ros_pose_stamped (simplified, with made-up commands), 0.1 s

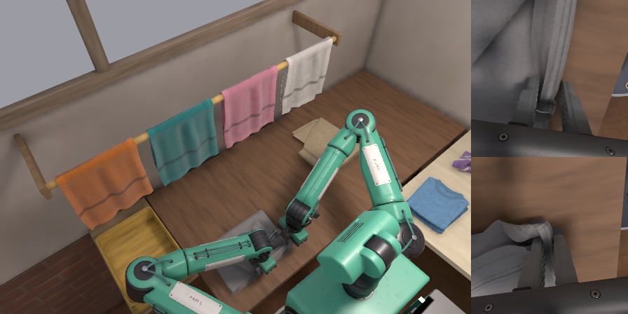R 352 -70 38, 0 12 -99, -100 0 0, 11. L 345 66 30, -1 -9 -100, -100 -1 1, 24. Base. Camera -29 412 1258, 54 -37 -76, -60 -80 -4
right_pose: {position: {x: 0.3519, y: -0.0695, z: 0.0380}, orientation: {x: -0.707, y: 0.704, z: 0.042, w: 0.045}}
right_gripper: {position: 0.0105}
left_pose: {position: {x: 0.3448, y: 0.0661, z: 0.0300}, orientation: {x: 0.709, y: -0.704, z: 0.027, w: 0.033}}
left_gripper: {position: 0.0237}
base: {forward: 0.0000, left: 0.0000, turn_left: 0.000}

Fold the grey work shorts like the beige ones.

right_pose: {position: {x: 0.3518, y: -0.0697, z: 0.0380}, orientation: {x: -0.707, y: 0.704, z: 0.042, w: 0.045}}
right_gripper: {position: 0.0056}
left_pose: {position: {x: 0.3394, y: 0.0659, z: 0.0273}, orientation: {x: 0.706, y: -0.707, z: 0.013, w: 0.048}}
left_gripper: {position: 0.0277}
base: {forward: 0.0000, left: 0.0000, turn_left: 0.001}
